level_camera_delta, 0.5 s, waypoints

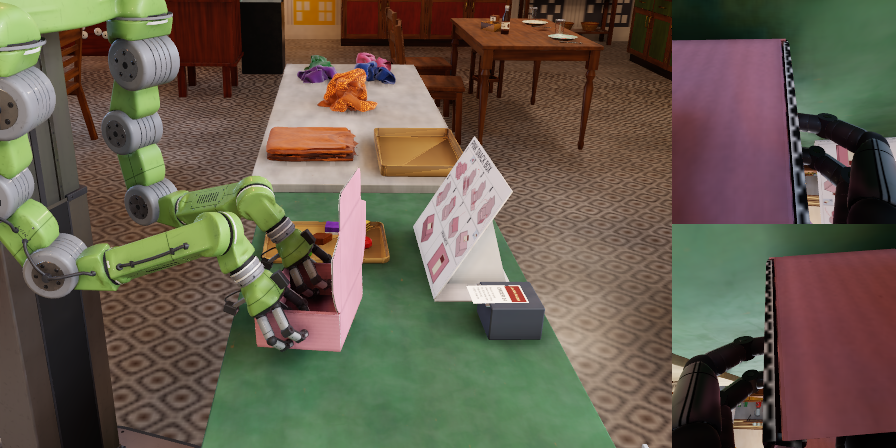R -58 725 1170, 60 79 -13, 21 1 98, 6, tips 18 -12 130, 18 11 129, -18 11 129, -18 -10 129. L -12 743 1407, 61 78 -13, 21 0 98, 13, tips 18 13 128, 18 -16 127, -18 -12 128, -18 10 128. Base. Camera 797, 0 39 92, 100 -1 0

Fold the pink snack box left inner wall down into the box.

R540500611501480500494t500504498i500498499m500495498r500503499 L498502615500480499500t500500501i500500500m500504497r500495497
